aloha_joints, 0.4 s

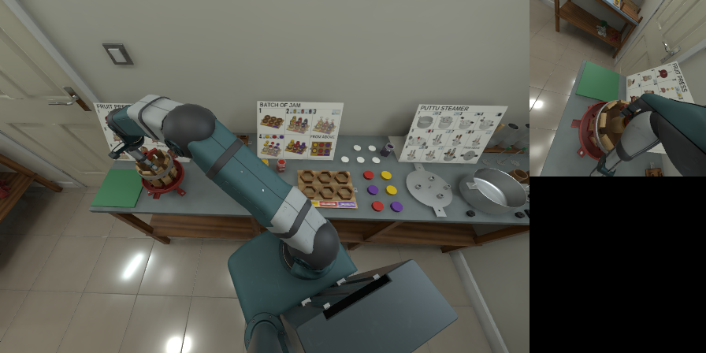R joints -33 51 68 42 0, 607 374 253, -25 -16 -96, 80 52 -30, 70, tips 15 -12 123, 15 103 125, 6 43 74. Torso joints 753. Base. Head -25 58. Camera 2 145 891, 48 -22 -85, -42 -91 0
[-0.577, 0.884, 1.187, 0.725, 0.005, 0.73, 0.015, -0.012, 0.123, 0.015, 0.103, 0.125, 0.006, 0.043, 0.074, 0.753, 0.000, 0.000, 0.000, -0.429, 1.013]

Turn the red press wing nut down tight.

[-0.535, 1.029, 0.916, 0.847, 0.003, 0.75, 0.015, -0.012, 0.122, 0.016, 0.106, 0.123, 0.006, 0.043, 0.075, 0.753, 0.000, 0.000, 0.000, -0.430, 1.013]
